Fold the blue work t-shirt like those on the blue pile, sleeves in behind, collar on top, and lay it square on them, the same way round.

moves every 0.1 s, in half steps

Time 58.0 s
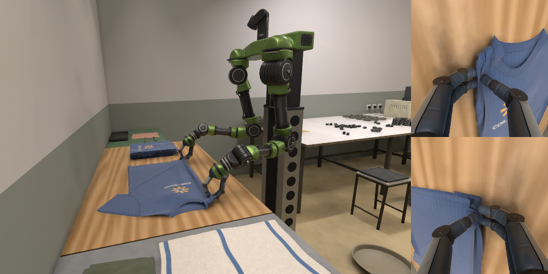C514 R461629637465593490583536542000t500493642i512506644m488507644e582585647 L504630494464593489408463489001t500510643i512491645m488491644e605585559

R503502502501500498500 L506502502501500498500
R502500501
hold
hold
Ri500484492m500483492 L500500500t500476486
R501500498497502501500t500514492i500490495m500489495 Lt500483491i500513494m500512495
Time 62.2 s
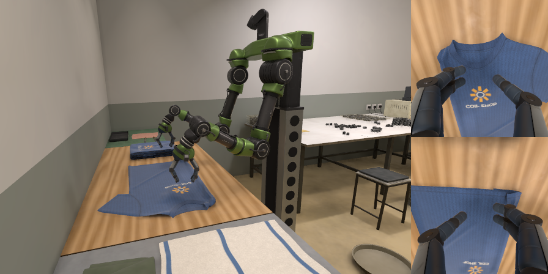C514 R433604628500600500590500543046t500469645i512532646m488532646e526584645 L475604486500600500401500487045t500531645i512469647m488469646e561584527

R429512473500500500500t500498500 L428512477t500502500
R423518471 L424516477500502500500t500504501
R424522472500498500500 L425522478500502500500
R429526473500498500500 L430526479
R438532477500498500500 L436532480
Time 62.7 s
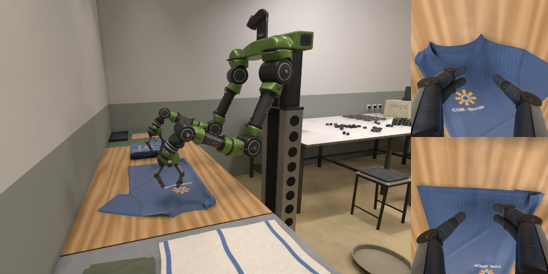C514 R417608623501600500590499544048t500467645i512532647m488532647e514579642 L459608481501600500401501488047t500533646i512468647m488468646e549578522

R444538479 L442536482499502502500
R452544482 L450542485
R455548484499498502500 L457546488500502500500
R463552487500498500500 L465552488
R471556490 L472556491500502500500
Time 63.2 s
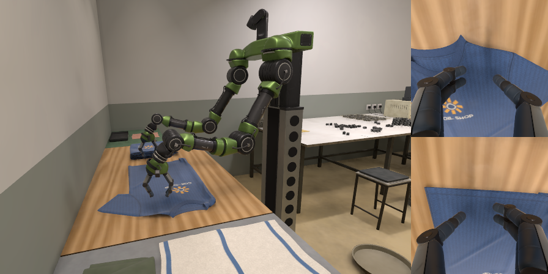C514 R406618619502600500589498545048t500467645i512532647m488532647e506574640 L449618478502600500401502489048t500533646i512468647m488468646e541574519

R480556491 L478556493
R487554494 L485554497
R493546495499498502500 L491546499
R498538499 L497538501
R500528500 L500528500
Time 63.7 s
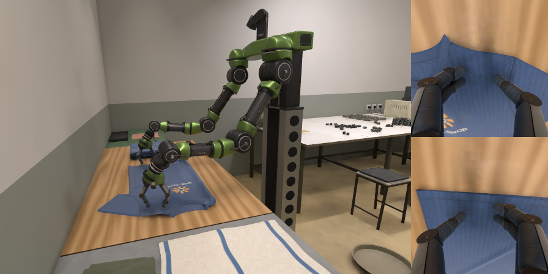C514 R403628617502600500589498546048t500467645i512532647m488532647e503572640 L445628477502600500401502490048t500533646i512468647m488468646e539572518

R501520503 L503520499500502500500
R502510501
hold
L502500501
hold
hold
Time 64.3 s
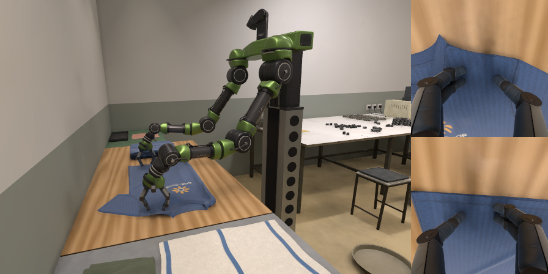C514 R403631617502600500589499546048t500467645i512532647m488532647e503573640 L445631477502600500400502491048t500533646i512468647m488468646e539572518

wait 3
R502502501 L502500501
R502504501 L502502501
R502506501 L502506501
R502508501 L502506501
R502508501
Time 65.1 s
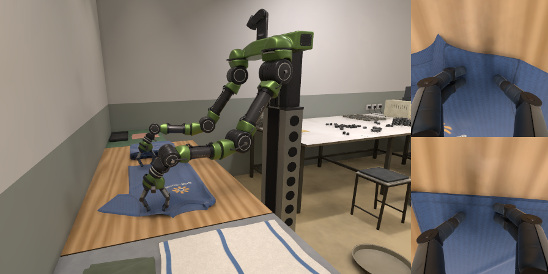C514 R403632617502600500589499546048t500467645i512532647m488532647e503572640 L445632477502600500400502491048t500533646i512468647m488468646e539572518

R502508501 L502502501
R503508499m500499500 L502504501
L502504501
L502504501
L502506501
hold
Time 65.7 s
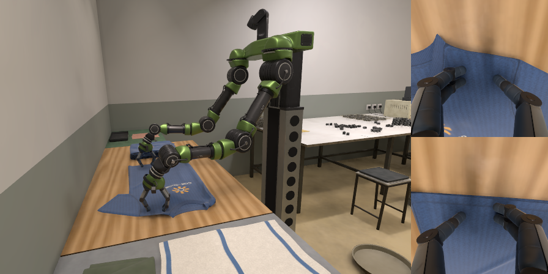C514 R403633617502600500589498546048t500467645i512532646m488533647e503572640 L445632477501600500400501491047t500533645i512468647m488468646e539572518

hold
R502506501500500500500i500501500
Lt500501500
hold
Rt500500501i500500501m500498500 Li500500499
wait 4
R504508501t500503500i500498500m500498500 L504506501t500498500i500501500m500502500
R506506502t500507498i500495499m500495499 L506506502t500491498i500506499m500507499
R508506503t500514496i500489498m500490498 L509506501t500482495i500514498m500514497
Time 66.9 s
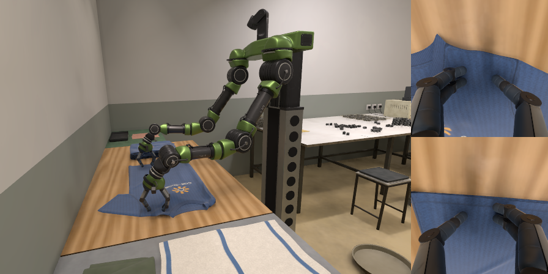C514 R403633617502600500589498546041t500472645i512530646m488530646e503572640 L445633477501600500400501491040t500528644i512471645m488472646e539572518

R509506504t500520493i500484496m500484496 L509506501t500473490i500521495m500522494
R509506504t500521492i500482495m500482495 L509504501t500476491i500520495m500521494
Rt500513496i500488497m500487497 L507502500t500487496i500513497m500513497
R508502503t500504501i500494500m500494500 L507500500t500497501i500505500m500505500
R507500505t500497504i500500502m500499502 L509500501t500506504i500497502m500497502
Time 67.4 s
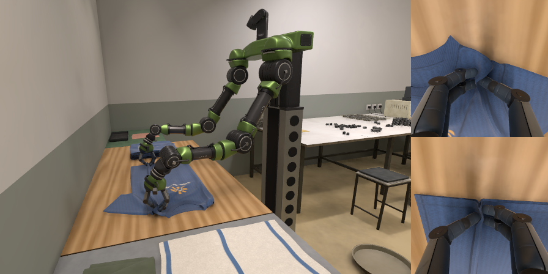C514 R404634618502600500589498546003t500492639i512512642m488513643e504573640 L446633477502600500400502491001t500507638i512489643m488490642e540573518

R509502504t500496503m500501502 L509502501t500514507i500492504m500491504
R509506504t500492503i500505502m500505502 L509504501t500516507i500489504m500488504
R509508504t500490504i500507503m500506503 L509506501i500491504m500491504
R509508504t500490504i500507503m500507503 L511508502t500508503i500493503m500493503
Rt500496502i500504502m500504502 Lt500501501i500499501m500499501
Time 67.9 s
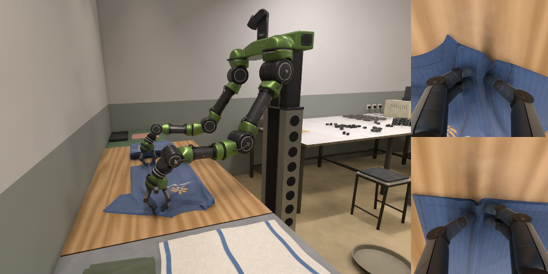C514 R405633619501600500589499546015t500483644i512516645m488516645e505574640 L448633477501600500400501491022t500520645i512481646m488481646e541573518

R509510504t500502500i500499501m500499501 L508510503t500493498i500505499m500505499
Rt500510497i500494499m500494499 L509510504t500483494i500512496m500512496
R511510505t500517493i500488496m500488496 L511508502t500476489i500519493m500518493
R509508504t500522489i500482493m500482493 L511506502t500477488i500519492m500519492
R508504503t500516492i500486495 Lt500484492i500514495m500514495
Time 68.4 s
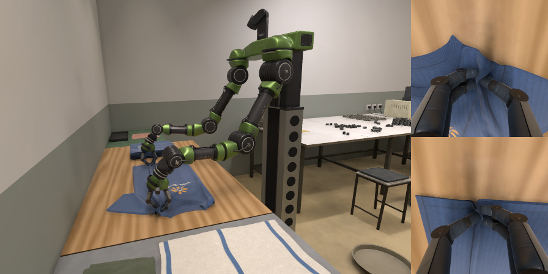C514 R406634619502600500589499546000t500494640i512508643m488508643e506575641 L449633477502600500400502491000t500508641i512490643m488492642e542574519

R508504503t500516492i500487495 L508504503t500482491i500516494m500513495
R509504504t500515492m500487495 L509504501
R509506504t500518490i500485493m500485493 Lt500480489i500517493m500514494
Rt500519489m500484493 L509506501m500515493
Ri500485493 Lt500479488i500518492
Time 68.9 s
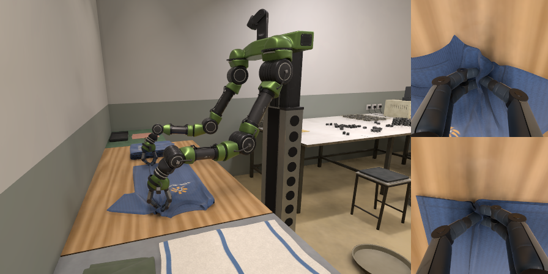C514 R407634620501600500589499546000t500494641i512507643m488507643e507575641 L450633477501600500400501491000t500508641i512491644m488493643e543575519

R504508501
hold
Lm500515493
L503508502
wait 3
R504506501 L503506502
R506504502
R508502503 L506502502
R511500502 L509500504
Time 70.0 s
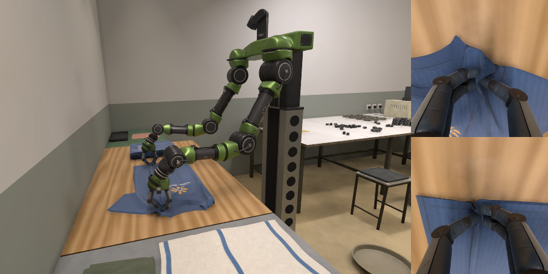C514 R407634620501600500589499546000t500494641i512507643m488507643e508575641 L450633477502600500400502491000t500507641i512492643m488493643e543575519

R512494503i500485493 L514494505
R514490505 L515490506
R517482507t500519489 L518482505
R520476506i500484493 L520476506
R526472508 L524472507
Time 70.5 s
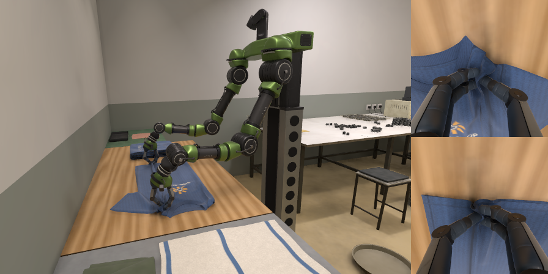C514 R410631620502600500589499546000t500494640i512507643m488507643e510577641 L453631478502600500400502491000t500507641i512492644m488494643e546577520

R529468508501500498500t500519489m500484492 L529468508
R532462510 L533464508
R535458512 L536460510i500517492
R541456514 L541456511501498498500
R543454515t500520489 L544452513
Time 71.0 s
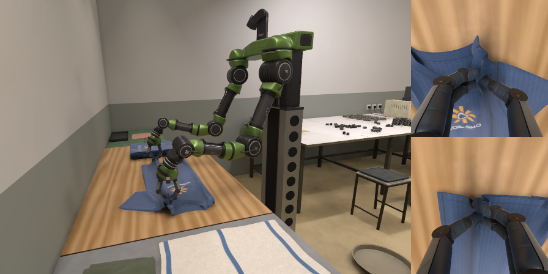C514 R417623623502600501589498546000t500494641i512507644m488507643e516580642 L460623480502600501400502490000t500507641i512492644m488494643e551579523

R548452516 L548450516
R548448516 L548448516
R552446516i500483492 L552448516
R555444516m500483492 L553444515
R556442517t500520488 L558444518
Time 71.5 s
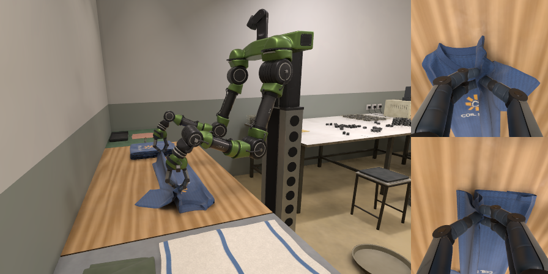C514 R427612626502600501589498546000t500495641i512507644m488507644e523583644 L470612483502600501401502490000t500507641i512492644m488494643e557582526

R559440516 L559440516
R562438519499498497500 L562438519501500498500
R564436520 L565436518
R567432522502500497500 L569434520
R570430521 L570432521
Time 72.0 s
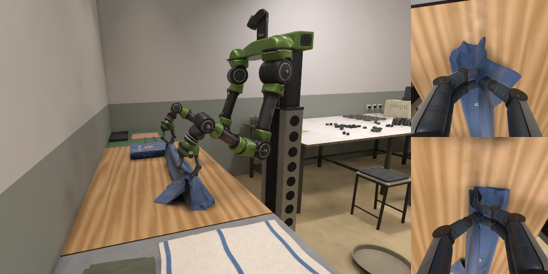C514 R440599629503600501589497546000t500495641i512507644m488507644e529585645 L483599487502600501401502490000t500507641i512492644m488494643e563585528

R570432521 L570432521
R569434520 L569432520
R564438520 L564438520
R560442519 L560442519501500496500
R554448517 L554450517
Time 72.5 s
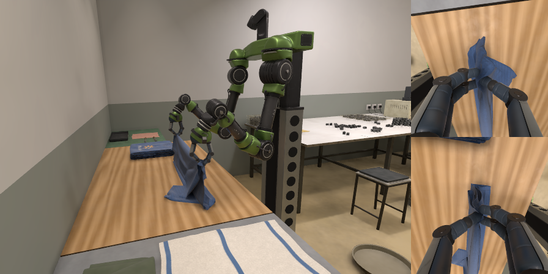C514 R453586633503600501589497546000t500495641i512507644m488507644e533586646 L496587491503600501401503490000t500507641i512492644m488494643e567586529

R546456514 L547454513
R538464512 L538464512
R532470510 L532470510
R524478507 L523478509
R515484506 L517484504
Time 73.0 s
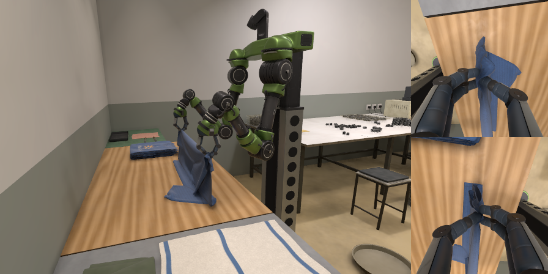C514 R460580635503600501589497546000t500495641i512507644m488507644e533586647 L503580493504600501401504490000t500507641i512492644m488494643e567586529

R509490504
hold
hold
hold
hold
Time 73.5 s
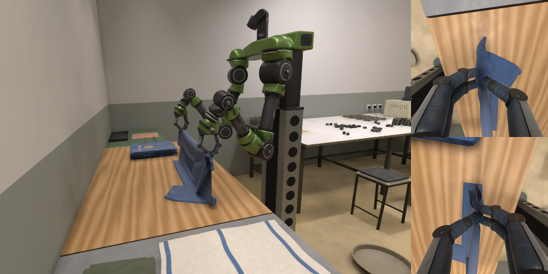C514 R461579636503600501589496546000t500495641i512507644m488507644e533586647 L504579493504600501401504490000t500507641i512492644m488494643e567586529

hold
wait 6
R500500500498498499500
R498502499 L498498499502500501500
R494502498 L494498498
R488500497 L489498498
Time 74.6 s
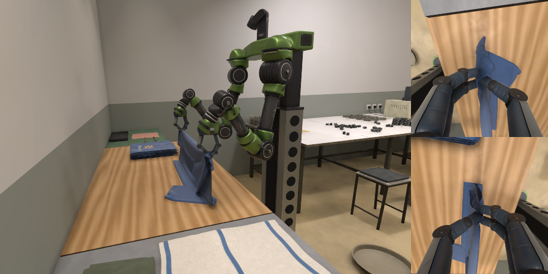C514 R460579635504600501588496547000t500495641i512507644m488507644e532586647 L503579493504600502401504490000t500507641i512492644m488494643e567585528

R483498496 L483498496
R478498493501500498500 L480498494
R474500492 L474498492499500497500
R471500490501500496500 L470500491
R465500491501500496500 L464500490501500496500
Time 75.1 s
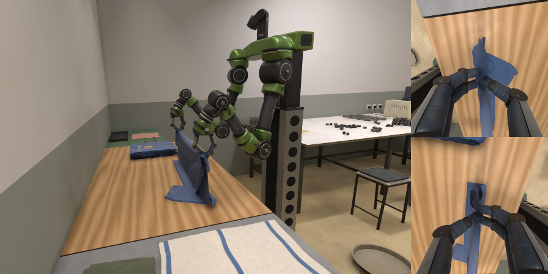C514 R455580634506600501588494547000t500495641i512507644m488507644e528584646 L498579491505600502401505490000t500507641i512492644m488494643e563584526

R462502488502500494500 L462502488502500494500
R457506488502500494500 L459504486502500494500
R456510487503500492500 L456510487503500492500
R456516487503500492500 L456516487503500492500
R457520488504500491500 L457520488504500491500
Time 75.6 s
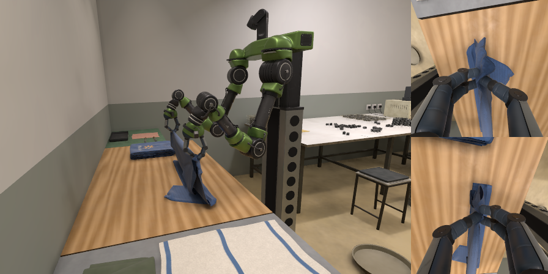C514 R446582631512599503588488547000t500495641i512507644m488507644e520582645 L489581489511599504401511490000t500507641i512492644m488494643e556581523

R460526487503500492500 L462524488503500492500
R464528490503500492500 L464526490503500492500
R466530489503500492500m500483491 L465530491501500491500
R468532490503500492500 L465534491501500491500
R468536490502500494500 L468536490502500494500
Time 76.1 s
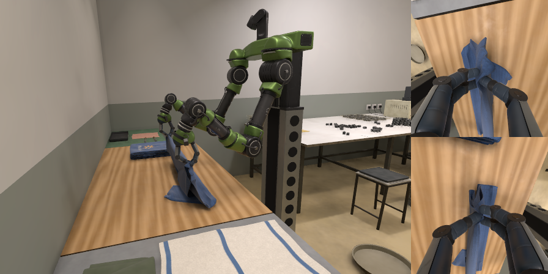C514 R438588629518598505587482546000t500495641i512507644m488507644e514579643 L481588486518598506402518491000t500507641i512492644m488494643e550579521

R470538491502500494500 L470538491502500494500
R470538491502500494500 L471538490502500494500
R472534491502500494500 L472536491502500494500
R480526494 L480526494
hold
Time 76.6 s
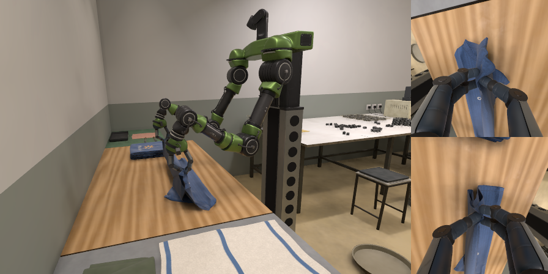C514 R432595627523597507586477546000t500495641i512507644m488507644e511577642 L475595484522597507403522491000t500507641i512492644m488494643e547577520

hold
hold
hold
hold
L502498501
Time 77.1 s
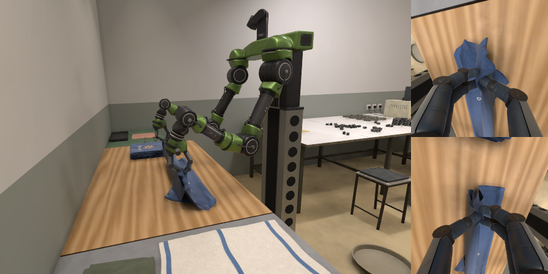C514 R432596627522597506586477546000t500495641i512507644m488507644e511577642 L475595485522597507403522491000t500507641i512492644m488494643e547577520

hold
hold
hold
hold
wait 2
R501502503 L500502500500502500500
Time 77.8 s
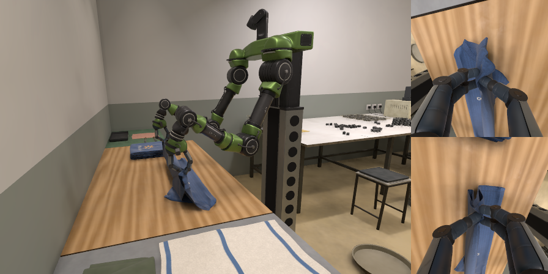C514 R432596627522597506586477546000t500495641i512507644m488507644e511577642 L475595485521597507403522491000t500507641i512492644m488494643e547577520

R499504502 L500506500498502499500
R496512502 L497514498
R493520500501502498500 L494520498499500497500
R489530498502502497500 L488530497501500496500
R483538496501500496500 L483538496
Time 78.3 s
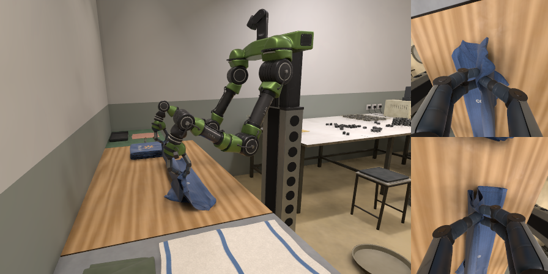C514 R431599627523597507586476545000t500495641i512507644m488507644e510577642 L474599484523597507403524491000t500507641i512492644m488494643e547577520

R478542493502500494500 L478542493502500494500
R476542493502500494500 L477542491502500494500
R474540492502500494500 L474540492502500494500
R471540492502500494500 L472540491502500494500
R470538491502500494500 L470538491502500494500
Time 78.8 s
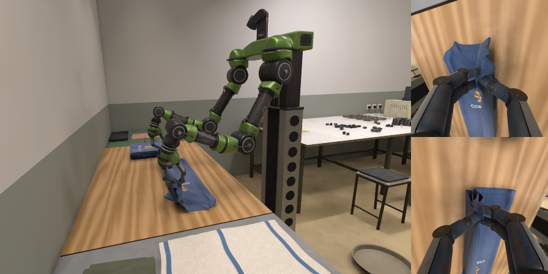C514 R425608625528596508584471545000t500495641i512507644m488507644e507575641 L468608482528596508405529492000t500507641i512492644m488494643e543575519

R468538490502500494500 L468538490502500494500
R466536489502500494500 L465536491502500494500
R466536489502500494500 L465536491502500494500
R465534491503500495500 L465534491502500494500
R465534491503500495500 L465534491501500496500
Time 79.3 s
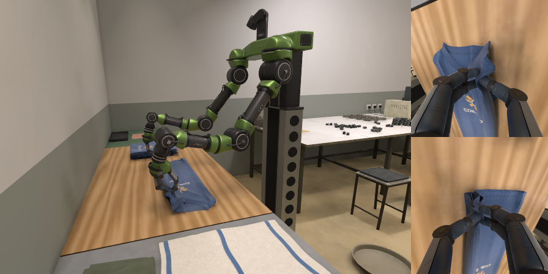C514 R418616623533594509583466545000t500495641i512507644m488507644e499570639 L461615480533594510406534492000t500507641i512492644m488493643e536569516

R465534491502500497500 L466534489501500496500
R466534489501500496500 L466534489501500496500
R466534489 L465534488m500516492
R464534490499500497500 L464534490501500498500
R464532490501500498500 L464532490501500498500
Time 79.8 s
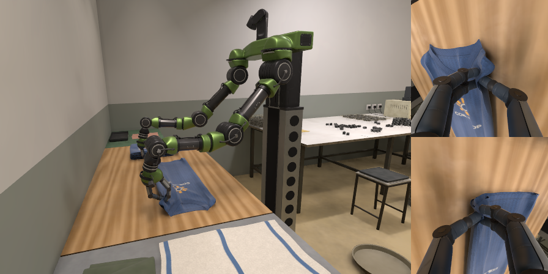C514 R410624620537592511582463544000t500495641i512507644m488507644e491562637 L453624478536593511407537493000t500507641i512492644m488494643e527562513

R465530491501500498500 L465530491
R470526491 L470526491
R477522494500500500500 L477522494500500500500
R485514494 L485514497
R492508497 L491508499
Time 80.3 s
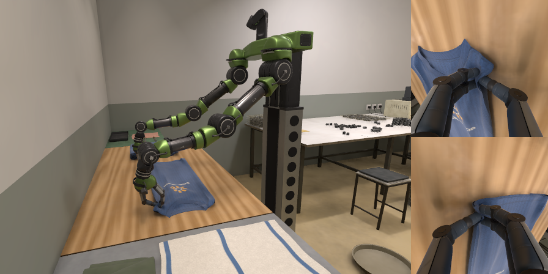C514 R404629619538592511581461544000t500495641i512507644m488507644e481552635 L447629476538592511408538493000t500507641i512492644m488494643e519551509

hold
hold
R502498501
hold
hold
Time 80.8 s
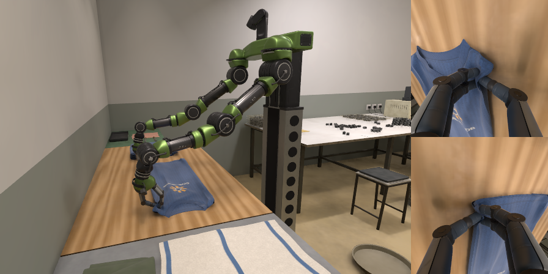C514 R403630618537592511581462544000t500495641i512507644m488507644e480550635 L446629476537592511408538493000t500507641i512492644m488494643e518549508

hold
hold
hold
R506496502
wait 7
Rt500517490i500485493m500485493 L506496502t500482490i500515493m500513494
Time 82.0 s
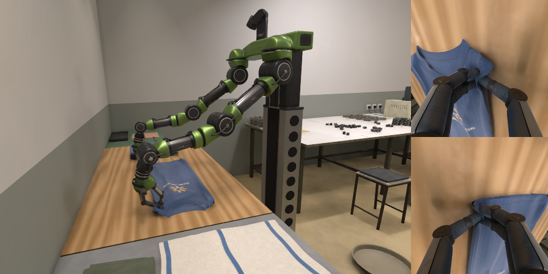C514 R404629619537592511581462544000t500495641i512507644m488507644e480550635 L446629476537592511408538493000t500507641i512492644m488494643e518549508

R502498501t500506497i500494497m500495497 L506496502498498499500t500493497i500506497m500504498
Rt500486503i500512502m500513502 L504498501t500514503i500487502m500486502
Rt500488504i500509502m500510502 Lt500512504i500490503m500489503
R500496500t500478504i500518502m500519502 L500496500500500500500t500522504i500482503m500481503
Rt500491502i500507501m500508501 Lt500508502i500493501m500493501
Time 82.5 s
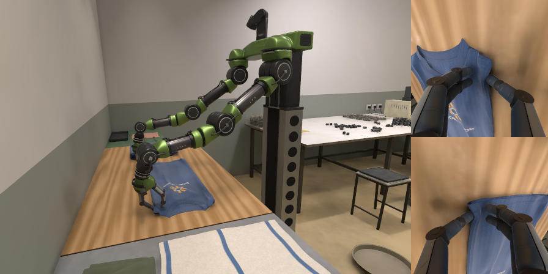C514 R403630619537592511581462544020t500481645i512518646m488518646e480550635 L446630476538592511408539492023t500520645i512481647m488481646e517549508

R498492499499500502500t500489501i500511501m500511501 L500492500501500503500t500511500i500489500m500489500
R498492499498500503500t500497500i500504500m500504500 L498490499499500504500t500503500i500496500m500496500
R494486498497500508500t500489500i500512500m500511500 L494486498496500509500t500510500i500489500m500489500
R491482496495500514500t500497500i500504500m500503500 L489482498495500514500t500503500i500496500m500496500
R486474495495500518500t500491500i500510500m500510500 L485476497495500518500t500509500i500491500m500491500
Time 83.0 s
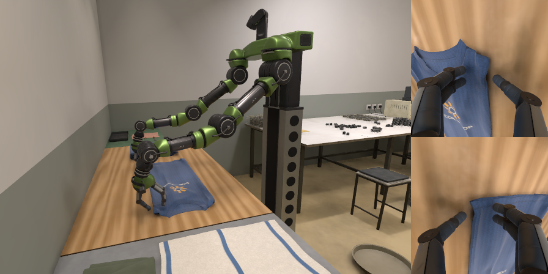C514 R401628618533594509583467545046t500468646i512531647m488531647e481551635 L444627475533594509406533492047t500533645i512468647m488468647e519551509

R486466495494500523500t500497500i500504500m500504500 L483466496495500521500t500504500i500497500m500496500
R486458495494500523500t500492500i500508500m500508500 L485458497494500523500t500508500i500492500m500492500
R489452498494500523500t500497500i500503500m500503500 L489452498494500523500t500503500i500496500m500496500
R496446499493500522500t500493500i500507500m500507500 L496446499491500523500t500506500i500493500m500493500
R502444501491500523500 L503444499491500523500
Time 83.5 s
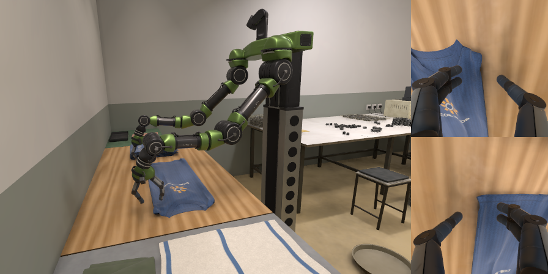C514 R398619617517598505587482546064t500459646i512540647m488540647e488560637 L441619474517598505402517491065t500541646i512459647m488459647e526560512

R511446502493500522500 L512446503493500522500t500504500
R517452504494500520500 L518450505495500518500
R520460506496500517500 L520460506496500517500
R520470506497500512500 L518470505497500512500
R514482505497500508500 L514484505
